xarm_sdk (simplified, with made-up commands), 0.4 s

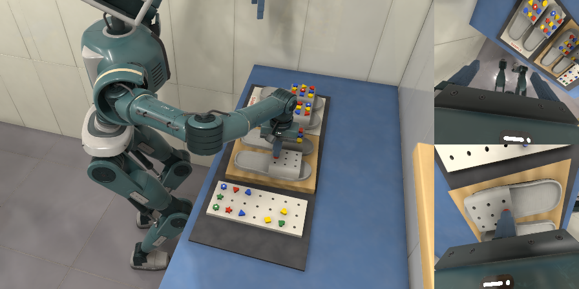R 493 -268 100, 0 0 -100, -95 32 0, 0. L 484 168 384, 0 0 -100, 0 -100 0, 110. Base. Camera 242 -1096 971, 5 71 -70, 100 -9 -1
right.set_servo_cartesian([493.3, -268.1, 99.9, -180.0, 0.0, -108.8])
right.set_gripper_position(0)
left.set_servo_cartesian([484.3, 168.0, 383.5, 179.9, -0.1, 0.1])
left.set_gripper_position(850)
base.move(0.0, 0.0, 0.0)

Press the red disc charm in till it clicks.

right.set_servo_cartesian([493.6, -268.9, 78.7, -180.5, -0.1, -108.8])
left.set_servo_cartesian([485.3, 167.6, 382.9, 179.9, 0.0, 0.1])
